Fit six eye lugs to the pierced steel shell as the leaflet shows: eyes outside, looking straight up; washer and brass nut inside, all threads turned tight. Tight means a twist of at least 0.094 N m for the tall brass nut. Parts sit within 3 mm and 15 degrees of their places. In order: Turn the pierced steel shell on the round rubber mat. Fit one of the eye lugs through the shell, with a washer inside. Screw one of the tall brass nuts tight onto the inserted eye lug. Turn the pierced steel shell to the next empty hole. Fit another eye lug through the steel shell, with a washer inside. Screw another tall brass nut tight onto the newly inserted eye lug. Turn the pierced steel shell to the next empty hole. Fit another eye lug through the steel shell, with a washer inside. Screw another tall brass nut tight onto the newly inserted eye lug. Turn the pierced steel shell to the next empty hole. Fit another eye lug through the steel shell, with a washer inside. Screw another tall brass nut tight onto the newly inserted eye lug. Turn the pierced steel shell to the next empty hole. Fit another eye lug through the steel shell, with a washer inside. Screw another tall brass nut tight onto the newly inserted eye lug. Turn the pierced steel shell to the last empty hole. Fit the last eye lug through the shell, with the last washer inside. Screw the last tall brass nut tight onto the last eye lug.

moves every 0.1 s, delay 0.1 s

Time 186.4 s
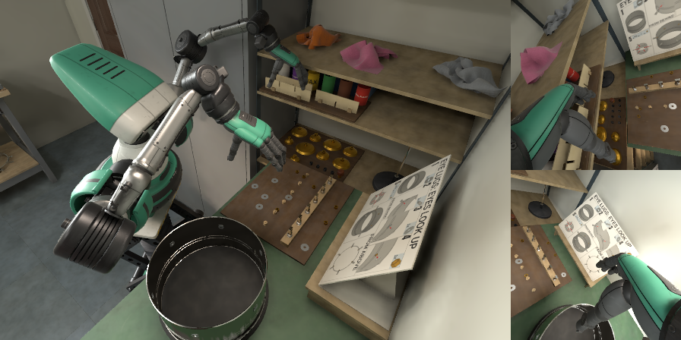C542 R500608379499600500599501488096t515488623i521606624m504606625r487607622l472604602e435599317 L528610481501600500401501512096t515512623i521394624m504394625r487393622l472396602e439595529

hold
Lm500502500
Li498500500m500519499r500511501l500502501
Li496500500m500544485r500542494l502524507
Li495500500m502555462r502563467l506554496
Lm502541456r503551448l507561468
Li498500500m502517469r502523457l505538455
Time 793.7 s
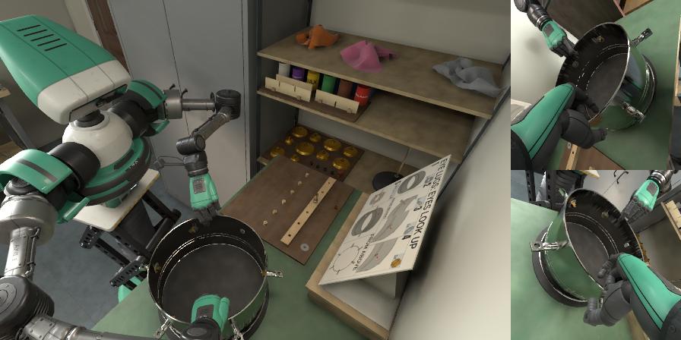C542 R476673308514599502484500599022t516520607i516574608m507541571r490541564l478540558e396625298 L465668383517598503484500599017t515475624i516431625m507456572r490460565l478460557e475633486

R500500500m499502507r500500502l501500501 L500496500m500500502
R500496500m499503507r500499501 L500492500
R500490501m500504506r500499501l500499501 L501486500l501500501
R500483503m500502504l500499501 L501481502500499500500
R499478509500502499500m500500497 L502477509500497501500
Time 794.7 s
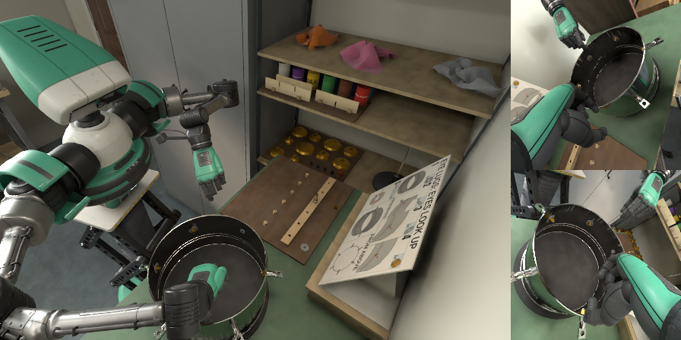C542 R474659321516599499494502600024t516520606i516574608m506544574r490540566l479539560e391621296 L468652396510599504472499596017t515475625i516431625m507456574r490460566l479461560e473627496

R500490555500513497500e492496498 L515481558500485509500e469491554
R509492551499513497500e505495501 L515481559500485509500
R523495544499513497500e520495506 L515482559500484510500
R535497538500513497500e528494509 L516482559500484510500
R546498532500513496500e536492516 L517482559500484509500
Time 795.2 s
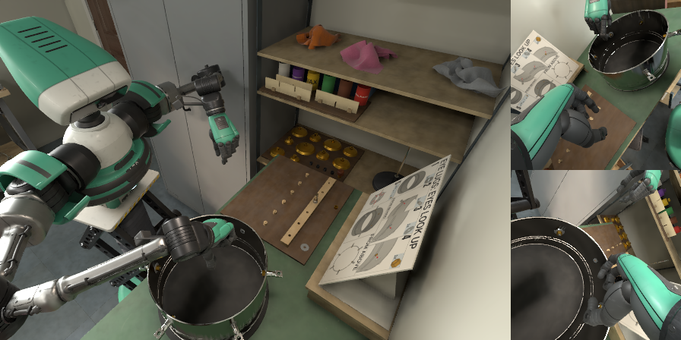C542 R479655347519598493517504598024t516520606i516574608m506544574r490540566l479539560e390619296 L474642426493600502447494585017t515475625i516431625m507456574r490460566l479461560e456624522

R553500528499513496500e542492520 L516482559500485509500
R556502526499513496500e542492524 L515483560500485510500
R555505525499513496500 L515482560500484510500
R552512523499513496500 L515483559500484509500
R549520522498513496500 L515483557500485509500
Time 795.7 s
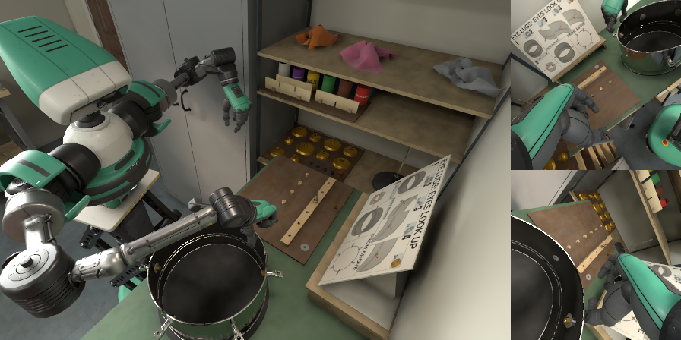C542 R505656361521597487539504592024t516520606i516574608m506544574r490540566l479539560e411614307 L481633457477597497427486567017t515475625i516431625m507456574r490460566l479461560e435622537

R545530519498513496500 L513484551501487508500
R542538518499513496500e529510529 L511487542501489507500
R539544516499513496500e527513530 L508491530501492505500
R537547516498513496500e526517533 L505494521500495503500
R534549515498512496500e524520535 L503496511
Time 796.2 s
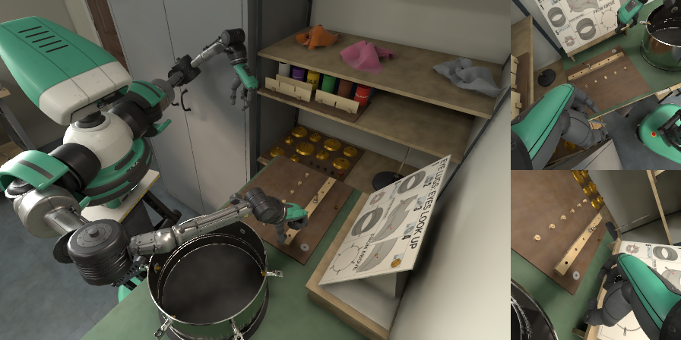C542 R527674371522595480560503580024t516520606i516574608m506544574r490540566l479539560e428618322 L486626478467594491418477552017t515475625i516431625m507456574r490460566l479461560e428621540

R531548514498511496500e520522536 L501498504500499501500
R525544510499509497500e517522534
R519538507499507497500
R513528504499504498500
R507520502499502499500
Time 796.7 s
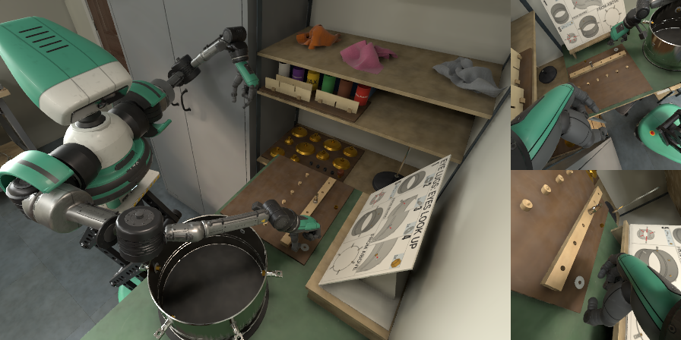C542 R540696377522594475572502569024t516520606i516574608m506544574r490540566l479539560e437629340 L486626480466594490417476551017t515475625i516431625m507456574r490460566l479461560e427622540

R502511500
hold
R500501499
hold
hold
R501503502500500499500
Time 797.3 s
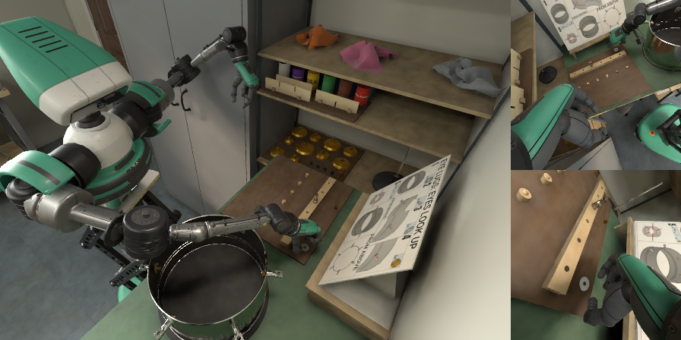C542 R542700377522594474573502569024t516520606i516574608m506544574r490540566l479539560e438633344 L486626480466594490417476551017t515475625i516431625m507456574r490460566l479461560e427621540

R501506504
R502510505
R503512505
R502512504
R500510502
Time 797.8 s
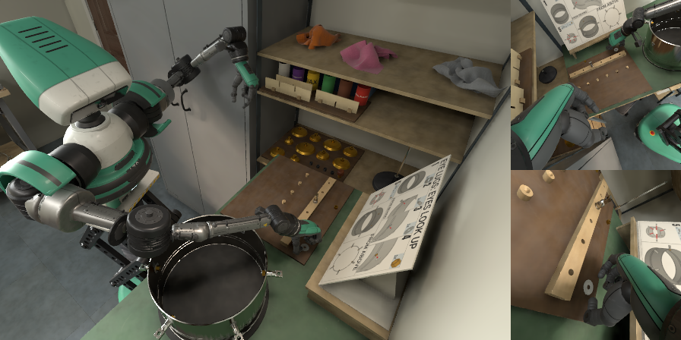C542 R543704379523594474573501569024t516520606i516574608m506544574r490540566l479539560e439636347 L486626480466594490417476551017t515475625i516431625m507456574r490460566l479461560e427621540

R500507500
R499505500
R499504499
hold
hold
